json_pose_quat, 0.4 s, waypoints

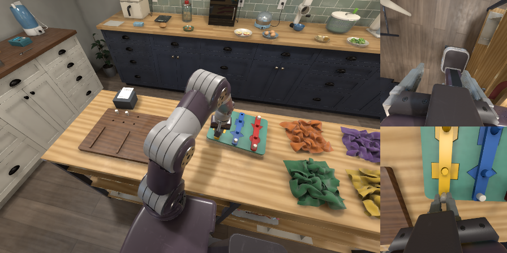R -90 -590 85, 0 -13 -99, -100 -6 1, 16. L 316 231 187, 0 0 -100, 0 -100 0, 94. Base. Head -78 51. Camera -45 -76 752, 13 -61 -78, -98 -21 0
{"right": {"position": [-0.090, -0.590, 0.085], "rotation": [0.048, 0.726, -0.685, 0.046], "gripper": 0.016}, "left": {"position": [0.316, 0.231, 0.187], "rotation": [0.000, 1.000, 0.000, 0.000], "gripper": 0.094}, "base": [0.000, 0.000, 0.000], "head": [-1.363, 0.896]}

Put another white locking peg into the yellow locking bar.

{"right": {"position": [-0.091, -0.590, 0.075], "gripper": 0.009}, "left": {"position": [0.315, 0.231, 0.187]}}
